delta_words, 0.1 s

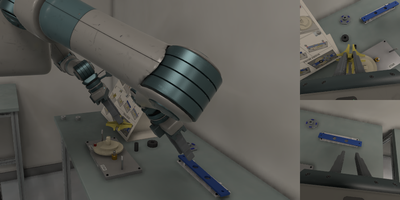R 129 427 833, 51 82 27, 47 0 -88, 38. L -112 457 1178, 57 82 4, 6 0 -100, 21. Base. Camera 592, 1 30 96, 100 -4 0

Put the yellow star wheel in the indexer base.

R right 0 L right 2 near 71 cw 7 close 21 B500500500
